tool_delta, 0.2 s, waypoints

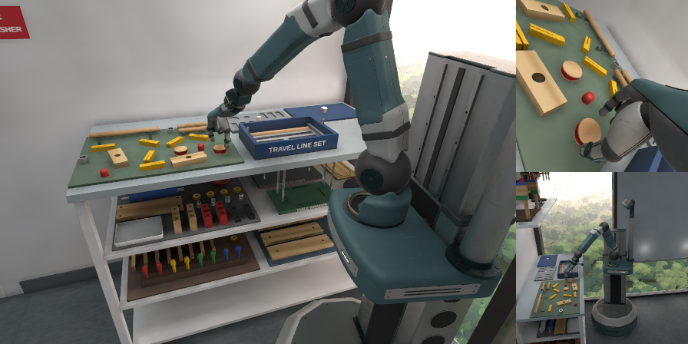R -123 410 942, 0 100 0, -73 0 68, 34, tips 15 13 125, 15 80 126, 6 44 74. Base. Camera 460, 0 49 87, 100 -1 0

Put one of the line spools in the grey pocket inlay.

R500500516501500500501t500500500i500500500m500500500 B500500500
